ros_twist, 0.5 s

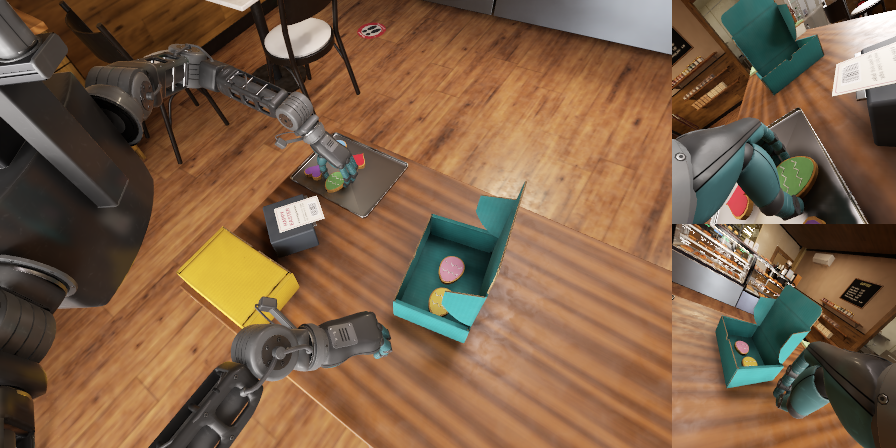R 520 -191 161, 20 9 -98, 93 30 22, 0, tips 14 42 123, 22 51 125, 4 50 125, -12 51 122. L 436 307 18, 2 -1 -100, -86 50 -2, 50, tips 16 -7 124, 21 -72 126, 4 -72 125, -12 -65 122. Base. Camera 562 -403 839, -13 56 -82, 99 2 -14

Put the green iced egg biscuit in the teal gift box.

right_twist: {linear: {x: 0.000, y: 0.000, z: 0.000}, angular: {x: 0.00, y: 0.00, z: 0.00}}
right_gripper: {position: 0.000}
right_thumb: {thumb_x: 0.000, thumb_y: 0.000, thumb_z: 0.000}
right_index: {index_x: 0.000, index_y: 0.000, index_z: 0.000}
right_middle: {middle_x: 0.000, middle_y: 0.000, middle_z: 0.000}
right_ring: {ring_x: 0.000, ring_y: 0.000, ring_z: 0.000}
left_twist: {linear: {x: 0.044, y: -0.066, z: 0.122}, angular: {x: -0.01, y: -0.01, z: 0.02}}
left_gripper: {position: 0.034}
left_thumb: {thumb_x: 0.000, thumb_y: 0.000, thumb_z: 0.000}
left_index: {index_x: 0.000, index_y: 0.003, index_z: 0.000}
left_middle: {middle_x: 0.000, middle_y: 0.000, middle_z: 0.000}
left_ring: {ring_x: -0.002, ring_y: 0.002, ring_z: 0.000}
cmd_vel: {linear: {x: 0.000, y: 0.000}, angular: {z: 0.000}}
